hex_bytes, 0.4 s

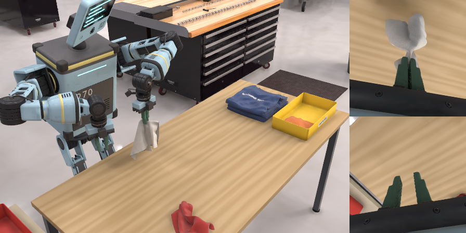R -332 898 1269, -1 100 1, 89 0 46, 24. L -160 895 1479, 1 100 0, 65 -1 76, 3. Base. Camera 1138, -1 51 86, 100 2 0

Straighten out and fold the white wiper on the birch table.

800800800800800800C8D7A07FDA01800800800F4D800800800
